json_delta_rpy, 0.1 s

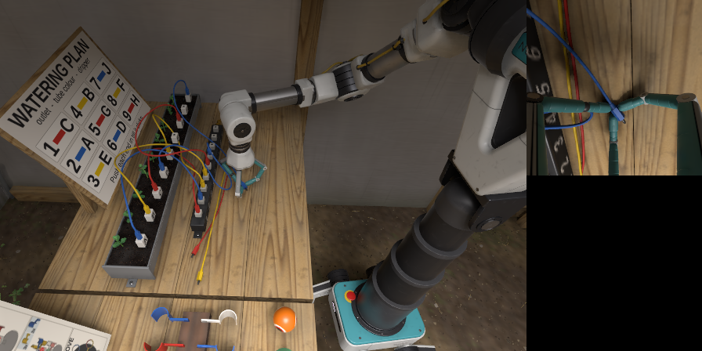R 465 -306 -22, 0 0 -100, -74 68 0, 13, tips 0 -12 166, 13 7 167, -11 5 166. Base. Camera 473 331 786, -8 -65 -76, -99 11 1

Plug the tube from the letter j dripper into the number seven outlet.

{"arm": {"position": {"x": -0.3, "y": 0.0, "z": 6.4}, "grip": 0.00, "index": {"index_x": -1.2, "index_y": -0.7, "index_z": -0.2}, "middle": {"middle_x": 1.0, "middle_y": -0.7, "middle_z": 0.0}}}
